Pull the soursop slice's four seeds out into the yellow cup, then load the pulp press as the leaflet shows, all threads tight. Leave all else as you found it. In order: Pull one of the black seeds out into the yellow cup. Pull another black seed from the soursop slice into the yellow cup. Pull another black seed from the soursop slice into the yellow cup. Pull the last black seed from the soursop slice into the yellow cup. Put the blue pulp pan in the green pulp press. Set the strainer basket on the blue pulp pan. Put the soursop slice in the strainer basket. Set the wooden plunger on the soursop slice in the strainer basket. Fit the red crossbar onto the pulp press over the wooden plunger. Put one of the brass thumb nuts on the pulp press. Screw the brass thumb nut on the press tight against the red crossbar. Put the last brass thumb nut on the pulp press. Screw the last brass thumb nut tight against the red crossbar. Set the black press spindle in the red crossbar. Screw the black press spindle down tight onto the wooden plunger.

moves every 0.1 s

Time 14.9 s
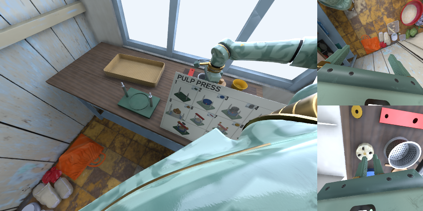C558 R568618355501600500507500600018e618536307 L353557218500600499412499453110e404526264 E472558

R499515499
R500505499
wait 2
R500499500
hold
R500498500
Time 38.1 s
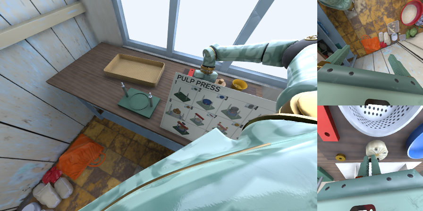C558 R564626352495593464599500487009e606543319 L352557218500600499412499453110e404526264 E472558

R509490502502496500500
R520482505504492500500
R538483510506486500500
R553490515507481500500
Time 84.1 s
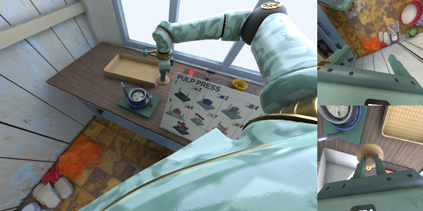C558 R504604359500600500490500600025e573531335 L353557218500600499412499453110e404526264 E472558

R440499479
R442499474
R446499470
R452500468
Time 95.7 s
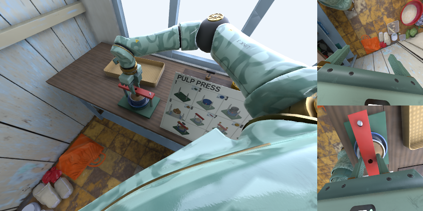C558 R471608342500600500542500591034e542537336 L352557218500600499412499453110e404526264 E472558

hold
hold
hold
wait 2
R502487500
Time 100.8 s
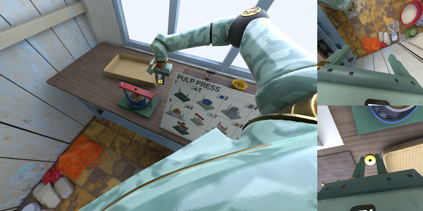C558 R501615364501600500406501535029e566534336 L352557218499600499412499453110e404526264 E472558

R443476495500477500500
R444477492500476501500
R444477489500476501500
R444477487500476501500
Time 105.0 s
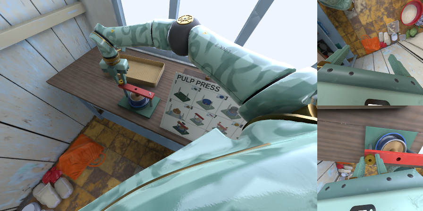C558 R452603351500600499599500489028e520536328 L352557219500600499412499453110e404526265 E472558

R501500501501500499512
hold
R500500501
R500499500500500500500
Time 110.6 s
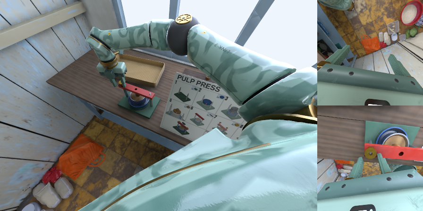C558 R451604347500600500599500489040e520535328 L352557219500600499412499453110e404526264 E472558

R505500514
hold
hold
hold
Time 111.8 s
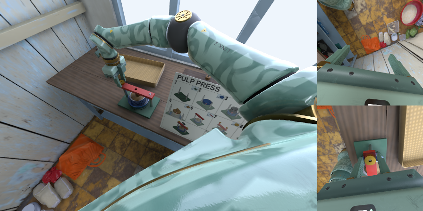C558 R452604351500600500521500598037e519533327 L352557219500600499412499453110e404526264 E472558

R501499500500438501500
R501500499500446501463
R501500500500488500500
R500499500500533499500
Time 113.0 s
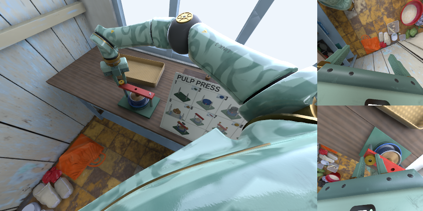C558 R452604351499600500598501522029e520535328 L352557219500600499412499453110e404526264 E472558

R500499500500562498500
R500499500501562498500
R500499500501562498500
R500499500500562498500
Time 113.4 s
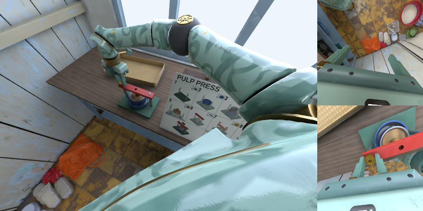C558 R452604351499600500578501438029e520536328 L352557219500600499412499453110e404526264 E472558

R500499500500562499500
R500499501500558499500
R500499501500537499500
R500499501500514499500
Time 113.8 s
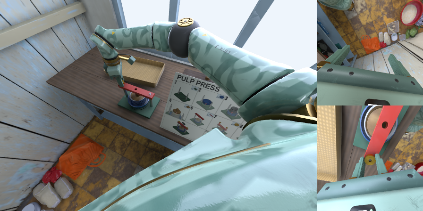C558 R452604351500600501514501401029e521537328 L352557219500600499412499453110e404526265 E472558

hold
R500499501499500500500
hold
hold
R500499500499475500510
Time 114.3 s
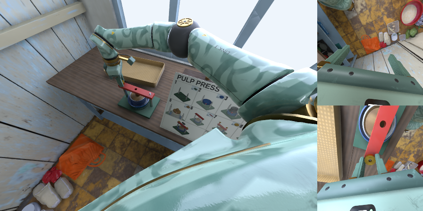C558 R452604351500600500511500401029e520537328 L352557219500600499412499453110e404526265 E472558

R500499500499450501509
R500499499499438501500
R500499499499438501500
R500500499500438501500
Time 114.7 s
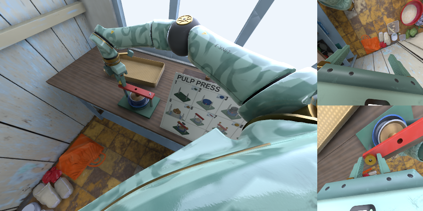C558 R452604351500600500579500438038e520536328 L352557219500600499412499453110e404526264 E472558

R500500499500438501500
R501499500500438501500
R501499500499438501500
R501500499500438501500
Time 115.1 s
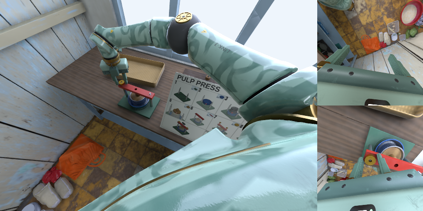C558 R452604351500600500597500523038e519534328 L352557219500600499412499453110e404526264 E472558

R500500499500438501500
R500499500500438501500
R500499500499438501500
R500499500499438501500
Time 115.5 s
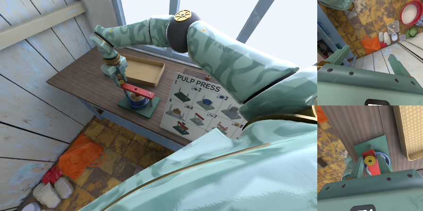C558 R452604351500600500542500591038e519533327 L352557219500600499412499453110e404526264 E472558

R501499499500446501462
R501500499500485500500
R501500500500528500500
R500500500500552499500
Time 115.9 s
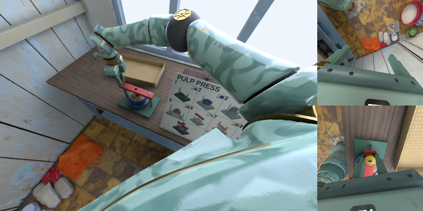C558 R452604351500600500519500598029e519533328 L352557219500600499412499453110e404526265 E472558

R500500500500556499500
R500500500501556499500
R500500500501556499500
R500499500501556499500
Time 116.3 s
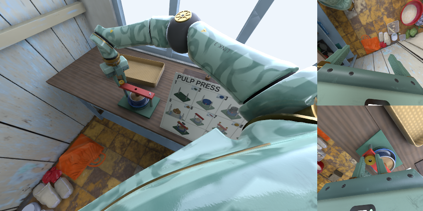C558 R452604351500600500584500554029e519534328 L352557219500600499412499453110e404526264 E472558

R500499500501556499500
R500499500500556498500
R500499500500556498500
R500499500501556498500
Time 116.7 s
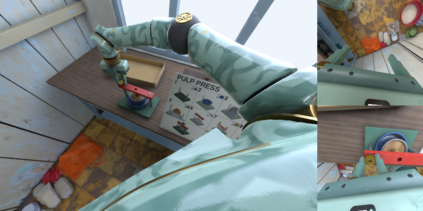C558 R452604351499600499597500476029e520535328 L352557219500600499412499453110e404526264 E472558

R500499500501556498500e500506500
R500499500500556498500
R500499500500552499500
R500499500500534499500
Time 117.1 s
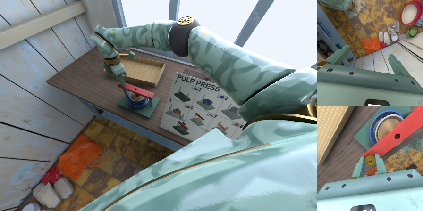C558 R452604351500600500552500414029e520537328 L352557218500600499412499453110e404526264 E472558

hold
hold
hold
R499499500500516500500
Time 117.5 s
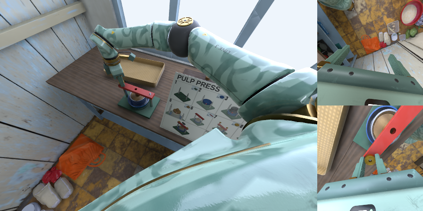C558 R452604351500600500542500409028e520537328 L352557218500600499412499453110e404526264 E472558

R499499500500528500500
R500499501500522500500
R500499501500510500500
hold
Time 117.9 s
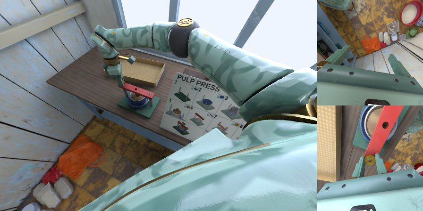C558 R452604351500600500518500402029e521537328 L352557218500600499412499453110e404526264 E472558

hold
R500499501500516500500
R500499501500528499500
R500499501500523499500
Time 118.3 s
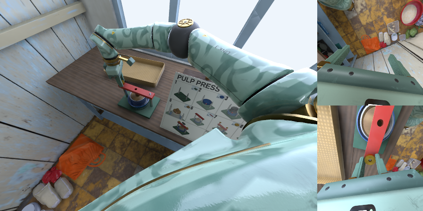C558 R452604351500600500499500400030e520538328 L352557218500600499412499453110e404526264 E472558

hold
hold
hold
R501499501500501500513
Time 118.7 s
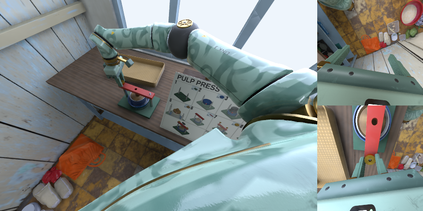C558 R452604351500600500490500400029e520538328 L352557218500600499412499453110e404526264 E472558

hold
R500499500
hold
hold
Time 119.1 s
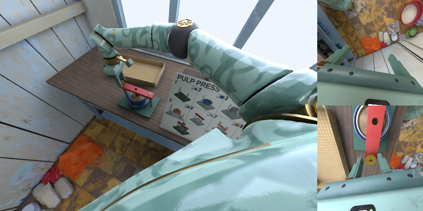C558 R452604351500600500489500401042e520538328 L352557218500600499412499453110e404526264 E472558

hold
R502487500
R506475501501497500500
R521474506501487501500
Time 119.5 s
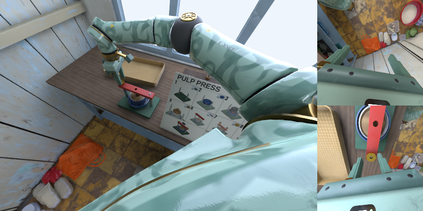C558 R454597351500600501493501400042e522535329 L353557218500600499412499453110e404526264 E472558

R537482510500477501500
R551494515499469500500
R558503517499465500500
R561509516500464500500
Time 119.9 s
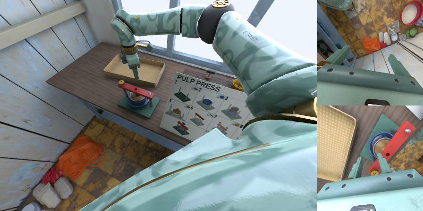C558 R475596358500600500537500407042e541530335 L352557218500600499412499453110e404526264 E472558

R562510514500464500500
R563510509500464500500
R563511504500463500500
R563511499500463500500
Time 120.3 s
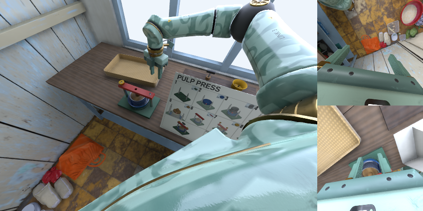C558 R501601361499600500579501439042e565530336 L352557218500600499412499453110e404526264 E472558

R562510495500464499500
R562510492500464499500
R562511489499464500500
R562511487499464500500
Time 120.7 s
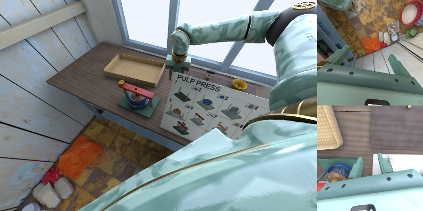C558 R527605358499600500599501487042e589530330 L352557218500600499412499453110e404526264 E472558

R561511486500464500500
R560510484500464500500
R560510483500464500503
R560511482500463499500
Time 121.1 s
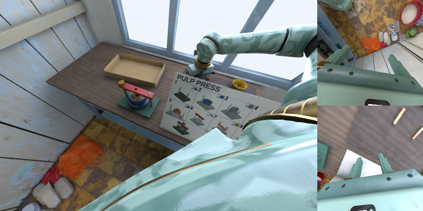C558 R553610351499600500592501539045e610533316 L352557218500600499412499453110e404526264 E472558

R560511481500463499500
R559510480500464500500
R559510479500464500500
R559510478500464499500e526514446
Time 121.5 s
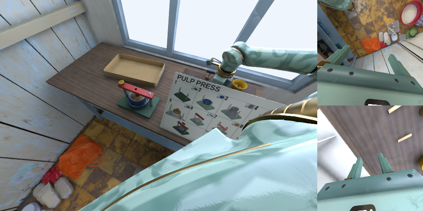C558 R578615343499600501560500580045e626538295 L352557218500600499412499453110e404526264 E472558

R559510478500464499500e521512448
R558510479499463500500e517506451
R559510479499463499500e511500456
R559510479500463499500e508496459
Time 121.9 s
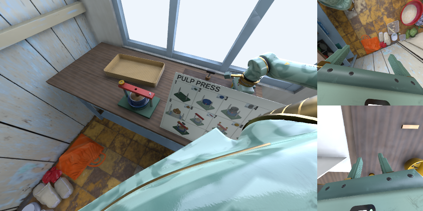C558 R603620334500600500511500599045e633541274 L352557219500600499412499453110e404526264 E472558

R559510478500464500500e506492462
R557511479500465500500e503493471
R553511481500467500500e502492477
R540513486500476500500e501496486
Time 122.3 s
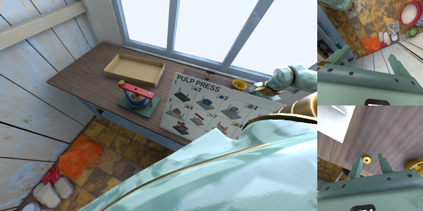C558 R626625326499600500464500593045e635539261 L352558219500600499412499453110e404527265 E472558

R525513491500486499500e500500495
R511509496500494499500
R503503499
hold
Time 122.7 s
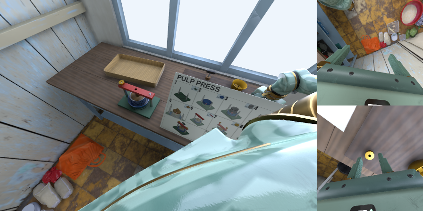C558 R630628324500600500456500590045e635538259 L352557219500600499412499453110e404526264 E472558

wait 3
R499500500
R499500500
hold
hold
